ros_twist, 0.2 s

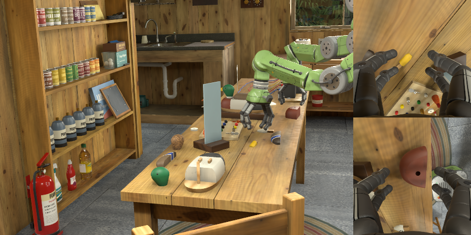R 320 -606 878, 0 0 -100, -97 26 0, 79, tips 19 -48 147, 18 48 147, -18 47 147, -18 -48 147. L 502 -69 895, 12 6 -99, 89 44 14, 53, tips 19 35 146, 18 -34 146, -18 -34 146, -18 35 147. Base. Camera 508 1769 1375, 16 -96 -23, -99 -16 -4

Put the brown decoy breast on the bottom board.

right_twist: {linear: {x: 0.000, y: 0.000, z: 0.000}, angular: {x: 0.00, y: 0.00, z: 0.00}}
right_gripper: {position: 0.080}
right_thumb: {thumb_x: 0.000, thumb_y: 0.000, thumb_z: 0.000}
right_index: {index_x: 0.000, index_y: 0.000, index_z: 0.000}
right_middle: {middle_x: 0.000, middle_y: 0.000, middle_z: 0.000}
right_ring: {ring_x: 0.000, ring_y: 0.000, ring_z: 0.000}
left_twist: {linear: {x: -0.134, y: -0.225, z: -0.048}, angular: {x: -0.07, y: 0.19, z: -0.85}}
left_gripper: {position: 0.054}
left_thumb: {thumb_x: 0.000, thumb_y: 0.000, thumb_z: 0.000}
left_index: {index_x: 0.000, index_y: 0.000, index_z: 0.000}
left_middle: {middle_x: 0.000, middle_y: 0.000, middle_z: 0.000}
left_ring: {ring_x: 0.000, ring_y: 0.000, ring_z: 0.000}
cmd_vel: {linear: {x: 0.000, y: 0.000}, angular: {z: 0.00}}
